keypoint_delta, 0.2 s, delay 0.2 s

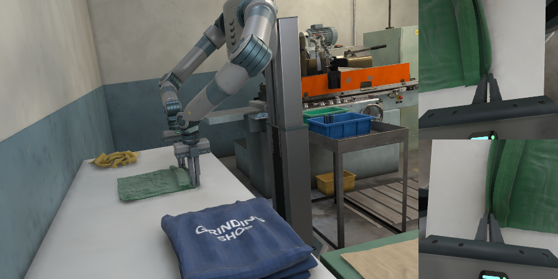R -176 445 1438, 3 99 -11, -96 0 -29, 6. L -104 448 1200, -3 99 10, 96 0 27, 7. Base. Camera 1287, -3 23 97, 99 11 0

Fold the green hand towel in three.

R500478500501501501492501502 L497477496505499501495499501 B500500500
